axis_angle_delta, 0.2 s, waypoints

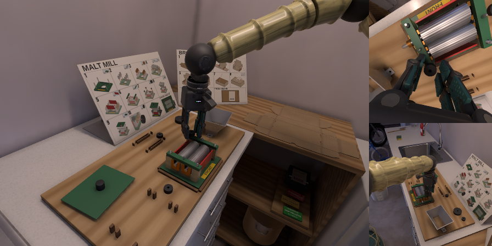R 751 -199 1018, 0 0 -100, 71 71 0, 32. Base. Camera 519 311 1363, 40 -77 -50, -86 -50 9

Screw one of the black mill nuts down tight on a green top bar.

position: 0.1 0.0 0.1; rotation: 0.00 0.00 1.00 28.0
base: 0.0 0.0 0.0
